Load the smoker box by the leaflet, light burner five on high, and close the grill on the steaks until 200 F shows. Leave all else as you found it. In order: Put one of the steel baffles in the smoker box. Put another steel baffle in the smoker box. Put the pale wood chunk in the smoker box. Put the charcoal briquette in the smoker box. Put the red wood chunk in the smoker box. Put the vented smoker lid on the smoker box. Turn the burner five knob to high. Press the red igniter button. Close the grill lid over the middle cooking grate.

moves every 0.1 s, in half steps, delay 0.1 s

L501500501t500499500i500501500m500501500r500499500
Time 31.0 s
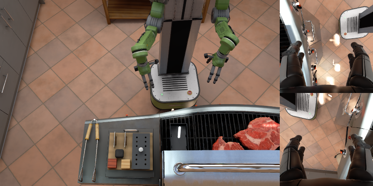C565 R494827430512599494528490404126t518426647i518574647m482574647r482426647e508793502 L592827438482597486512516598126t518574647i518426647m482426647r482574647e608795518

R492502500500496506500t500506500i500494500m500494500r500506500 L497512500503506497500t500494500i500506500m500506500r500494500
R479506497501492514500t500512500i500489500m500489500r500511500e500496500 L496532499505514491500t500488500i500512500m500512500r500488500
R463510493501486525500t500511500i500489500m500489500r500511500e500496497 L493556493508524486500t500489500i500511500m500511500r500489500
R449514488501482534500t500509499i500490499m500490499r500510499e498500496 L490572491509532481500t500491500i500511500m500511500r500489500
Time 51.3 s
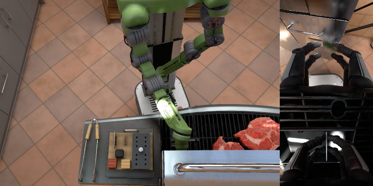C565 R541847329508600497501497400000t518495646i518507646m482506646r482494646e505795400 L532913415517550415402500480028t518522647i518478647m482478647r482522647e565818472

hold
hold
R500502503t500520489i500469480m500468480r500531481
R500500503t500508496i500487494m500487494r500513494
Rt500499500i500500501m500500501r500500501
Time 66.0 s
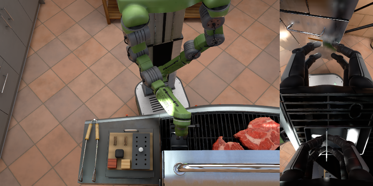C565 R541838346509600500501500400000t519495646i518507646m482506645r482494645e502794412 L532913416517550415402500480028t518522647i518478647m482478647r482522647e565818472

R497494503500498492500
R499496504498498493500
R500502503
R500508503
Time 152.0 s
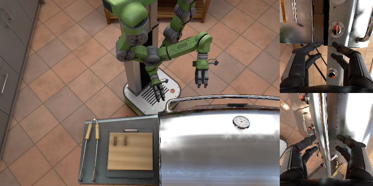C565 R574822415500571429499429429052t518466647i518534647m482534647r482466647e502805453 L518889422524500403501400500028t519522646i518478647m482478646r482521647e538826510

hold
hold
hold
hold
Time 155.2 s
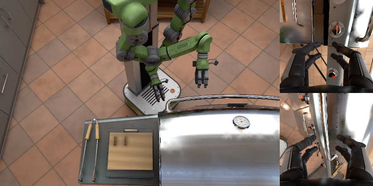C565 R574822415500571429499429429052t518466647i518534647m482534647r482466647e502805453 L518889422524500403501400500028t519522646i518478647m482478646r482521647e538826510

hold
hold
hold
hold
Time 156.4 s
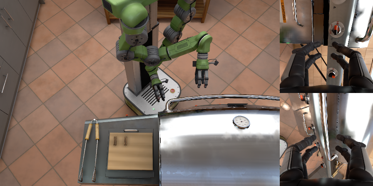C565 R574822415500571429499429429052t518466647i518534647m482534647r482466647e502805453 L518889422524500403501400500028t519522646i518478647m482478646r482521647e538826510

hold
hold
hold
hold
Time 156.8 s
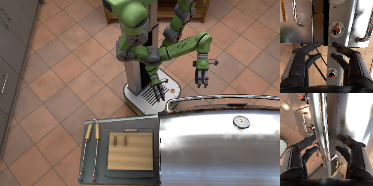C565 R574822415500571429499429429052t518466647i518534647m482534647r482466647e502805453 L518889422524500403501400500028t519522646i518478647m482478646r482521647e538826510

hold
hold
hold
hold
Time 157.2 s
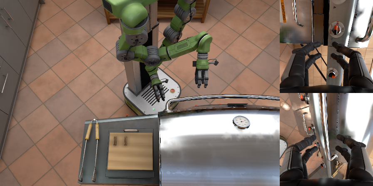C565 R574822415500571429499429429052t518466647i518534647m482534647r482466647e502805453 L518889422524500403501400500028t519522646i518478647m482478646r482521647e538826510

hold
hold
hold
hold
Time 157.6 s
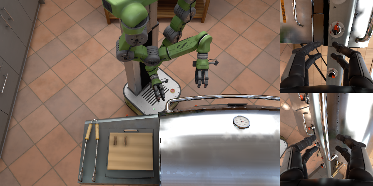C565 R574822415500571429499429429052t518466647i518534647m482534647r482466647e502805453 L518889422524500403501400500028t519522646i518478647m482478646r482521647e538826510

hold
hold
hold
hold
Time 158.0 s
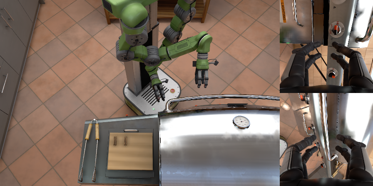C565 R574822415500571429499429429052t518466647i518534647m482534647r482466647e502805453 L518889422524500403501400500028t519522646i518478647m482478646r482521647e538826510

hold
hold
hold
hold
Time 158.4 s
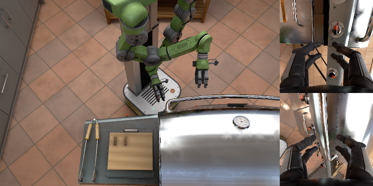C565 R574822415500571429499429429052t518466647i518534647m482534647r482466647e502805453 L518889422524500403501400500028t519522646i518478647m482478646r482521647e538826510

hold
hold
hold
hold
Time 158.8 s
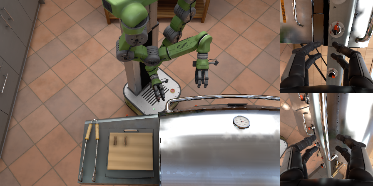C565 R574822415500571429499429429052t518466647i518534647m482534647r482466647e502805453 L518889422524500403501400500028t519522646i518478647m482478646r482521647e538826510

hold
hold
hold
hold
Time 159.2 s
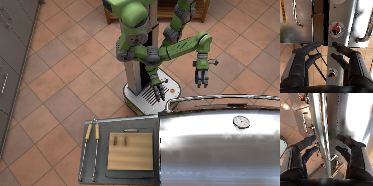C565 R574822415500571429499429429052t518466647i518534647m482534647r482466647e502805453 L518889422524500403501400500028t519522646i518478647m482478646r482521647e538826510

hold
hold
hold
hold
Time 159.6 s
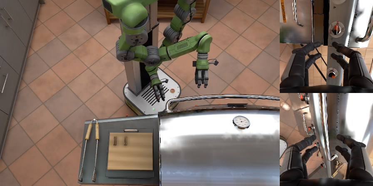C565 R574822415500571429499429429052t518466647i518534647m482534647r482466647e502805453 L518889422524500403501400500028t519522646i518478647m482478646r482521647e538826510

hold
hold
hold
hold
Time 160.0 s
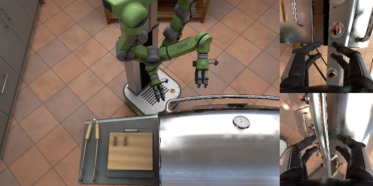C565 R574822415500571429499429429052t518466647i518534647m482534647r482466647e502805453 L518889422524500403501400500028t519522646i518478647m482478646r482521647e538826510

hold
hold
hold
hold
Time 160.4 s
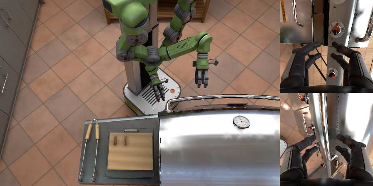C565 R574822415500571429499429429052t518466647i518534647m482534647r482466647e502805453 L518889422524500403501400500028t519522646i518478647m482478646r482521647e538826510

hold
hold
hold
hold
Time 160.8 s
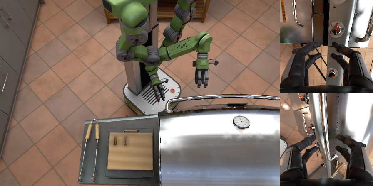C565 R574822415500571429499429429052t518466647i518534647m482534647r482466647e502805453 L518889422524500403501400500028t519522646i518478647m482478646r482521647e538826510

hold
hold
hold
hold
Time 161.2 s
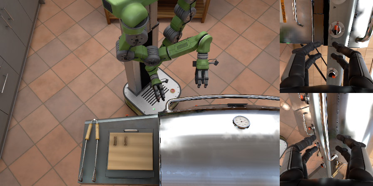C565 R574822415500571429499429429052t518466647i518534647m482534647r482466647e502805453 L518889422524500403501400500028t519522646i518478647m482478646r482521647e538826510

hold
hold
hold
hold
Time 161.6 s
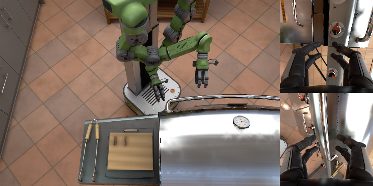C565 R574822415500571429499429429052t518466647i518534647m482534647r482466647e502805453 L518889422524500403501400500028t519522646i518478647m482478646r482521647e538826510

hold
hold
hold
hold
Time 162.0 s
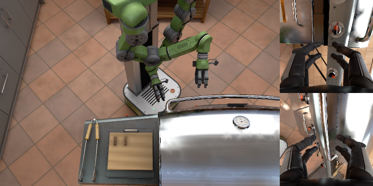C565 R574822415500571429499429429052t518466647i518534647m482534647r482466647e502805453 L518889422524500403501400500028t519522646i518478647m482478646r482521647e538826510

hold
hold
hold
hold
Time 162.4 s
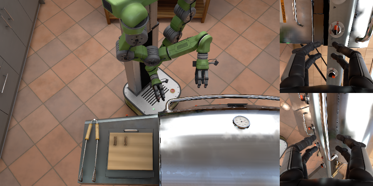C565 R574822415500571429499429429052t518466647i518534647m482534647r482466647e502805453 L518889422524500403501400500028t519522646i518478647m482478646r482521647e538826510

hold
hold
hold
hold
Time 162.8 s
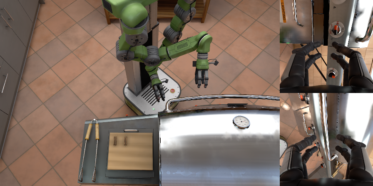C565 R574822415500571429499429429052t518466647i518534647m482534647r482466647e502805453 L518889422524500403501400500028t519522646i518478647m482478646r482521647e538826510

hold
hold
hold
hold
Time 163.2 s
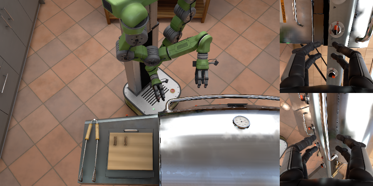C565 R574822415500571429499429429052t518466647i518534647m482534647r482466647e502805453 L518889422524500403501400500028t519522646i518478647m482478646r482521647e538826510

hold
hold
hold
hold
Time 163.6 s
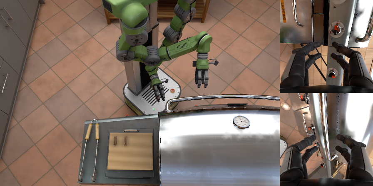C565 R574822415500571429499429429052t518466647i518534647m482534647r482466647e502805453 L518889422524500403501400500028t519522646i518478647m482478646r482521647e538826510

hold
hold
